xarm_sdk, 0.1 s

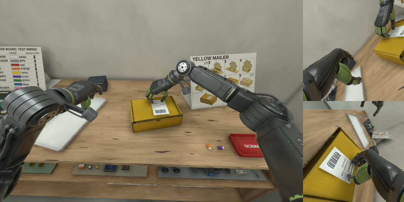R 592 -50 93, 25 5 -97, -7 100 3, 39, tips 15 19 124, 21 73 126, 4 74 125, -13 74 122, -27 76 109. L 470 202 192, 46 8 -89, -86 27 -42, 45, tips 15 -6 125, 15 -88 126, 6 -43 74, -10 -41 65, -22 -39 59. Base. Head -2 39. Camera 105 -2 483, 78 -3 -63, -4 -100 0
right.set_servo_cartesian([592.4, -49.6, 92.5, 178.2, 14.7, -176.6])
right.set_gripper_position(348)
right.move_thumb(15.1, 19.1, 124.3)
right.move_index(21.2, 72.6, 125.5)
right.move_middle(4.0, 74.2, 125.3)
right.move_ring(-12.6, 74.1, 121.5)
right.move_little(-27.4, 76.4, 109.5)
left.set_servo_cartesian([470.1, 201.8, 192.0, -154.5, 11.1, -102.4])
left.set_gripper_position(399)
left.move_thumb(15.2, -5.7, 124.5)
left.move_index(15.0, -88.0, 125.6)
left.move_middle(5.7, -43.5, 73.9)
left.move_ring(-9.8, -40.7, 65.4)
left.move_little(-21.5, -39.5, 59.4)
base.move(0.0, 0.0, 0.0)
head.move(-2.1, 38.9)

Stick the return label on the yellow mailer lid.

right.set_servo_cartesian([591.2, -49.9, 79.3, 178.5, 13.9, -176.5])
right.set_gripper_position(387)
right.move_thumb(21.8, 18.4, 124.5)
right.move_index(21.7, 80.3, 126.1)
right.move_middle(4.1, 74.2, 125.2)
right.move_ring(-12.6, 73.7, 121.5)
right.move_little(-27.3, 76.6, 109.5)
left.set_servo_cartesian([470.7, 204.7, 192.4, -154.8, 11.3, -102.6])
left.set_gripper_position(394)
left.move_thumb(15.3, -6.5, 124.5)
left.move_index(15.1, -87.9, 125.6)
left.move_ring(-9.9, -40.7, 65.1)
left.move_little(-21.5, -39.6, 59.2)
base.move(-0.1, 0.1, 0.0)
